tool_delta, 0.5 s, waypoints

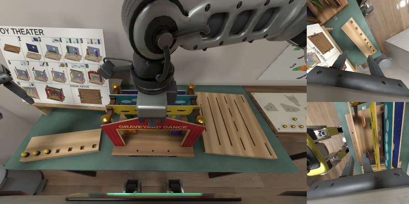R -2 257 150, 0 100 0, 1 0 100, 24. L -375 245 175, 0 100 0, -71 0 -71, 60. Base. Head 0 52. Camera 529, 0 79 61, 100 0 0

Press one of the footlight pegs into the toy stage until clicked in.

R500500487500500500500 B500500500 E500500
